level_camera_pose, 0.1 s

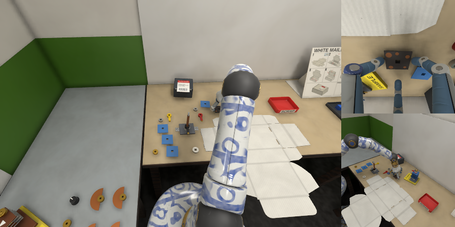R 287 666 682, -2 96 29, -90 -15 42, 67, tips 0 -42 146, 36 21 147, -35 20 146. Base. Head -15 47. Camera 690, 0 73 68, 100 0 0
R572667421498596529410485542067t500500500i500500500m500500500 B500500500 E500500

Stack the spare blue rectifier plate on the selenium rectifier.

R572666421498596529410485542066i499500500m499500500
